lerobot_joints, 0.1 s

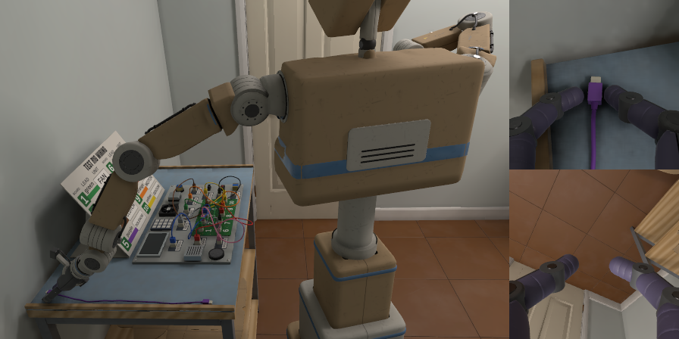R joints 112 43 -113 135 -71 -4 75, 322 -254 231, 17 4 -98, -26 97 0, 26, tips 0 -21 146, 0 21 147. L joints 11 71 -122 48 26 -29 -96, 79 845 14, 31 70 -64, 91 -40 0, 17, tips 0 17 146, 0 -17 147. Torso joints 659. Base. Camera -842 430 772, 88 -16 -45, -20 -98 -5
{"right_j1.pos": 111.6, "right_j2.pos": 42.5, "right_j3.pos": -112.8, "right_j4.pos": 135.4, "right_j5.pos": -71.0, "right_j6.pos": -4.5, "right_j7.pos": 75.5, "right_grip.pos": 20, "right_thumb_x.pos": 0.0, "right_thumb_y.pos": -21.4, "right_thumb_z.pos": 146.2, "right_index_x.pos": 0.0, "right_index_y.pos": 20.9, "right_index_z.pos": 146.5, "left_j1.pos": 11.2, "left_j2.pos": 71.1, "left_j3.pos": -122.5, "left_j4.pos": 48.1, "left_j5.pos": 26.0, "left_j6.pos": -29.2, "left_j7.pos": -95.7, "left_grip.pos": 13, "left_thumb_x.pos": 0.0, "left_thumb_y.pos": 16.8, "left_thumb_z.pos": 146.1, "left_index_x.pos": 0.0, "left_index_y.pos": -16.6, "left_index_z.pos": 146.8, "t1.pos": 659.1, "forward.pos": 0.0, "left.pos": 0.0, "turn_left.pos": 0.0}

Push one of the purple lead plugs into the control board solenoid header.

{"right_j1.pos": 111.7, "right_j2.pos": 42.5, "right_j3.pos": -112.8, "right_j4.pos": 135.4, "right_j5.pos": -71.0, "right_j6.pos": -4.5, "right_j7.pos": 75.6, "right_grip.pos": 20, "right_thumb_x.pos": 0.0, "right_thumb_y.pos": -22.0, "right_thumb_z.pos": 146.2, "right_index_x.pos": 0.0, "right_index_y.pos": 21.8, "right_index_z.pos": 146.6, "left_j1.pos": 11.1, "left_j2.pos": 71.0, "left_j3.pos": -122.5, "left_j4.pos": 47.9, "left_j5.pos": 25.9, "left_j6.pos": -29.1, "left_j7.pos": -95.5, "left_grip.pos": 9, "left_thumb_x.pos": 0.0, "left_thumb_y.pos": 11.8, "left_thumb_z.pos": 146.1, "left_index_x.pos": 0.0, "left_index_y.pos": -11.6, "left_index_z.pos": 146.8, "t1.pos": 659.0, "forward.pos": 0.1, "left.pos": 0.0, "turn_left.pos": 0.0}
